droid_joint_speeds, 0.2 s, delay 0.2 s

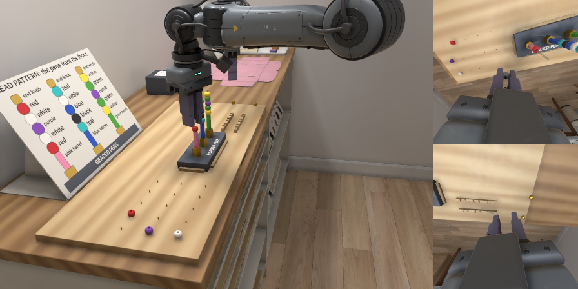R joints -2 48 -27 101 -70 -46 89, 300 -333 149, 0 0 -100, 22 -98 0, 26. L joints -14 9 -29 108 19 -92 -17, 309 127 174, 0 0 -100, -46 -89 0, 15. Torso joints 745. Base. Camera 65 935 502, 21 -88 -42, -98 -21 -4

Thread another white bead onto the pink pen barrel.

[0.00, 0.00, 0.00, 0.00, 0.00, 0.00, 0.00, 0.73, 0.33, -0.09, -0.37, -0.11, 0.01, -0.20, 0.34, 0.88, 0.000, 0.000, 0.000, 0.00]
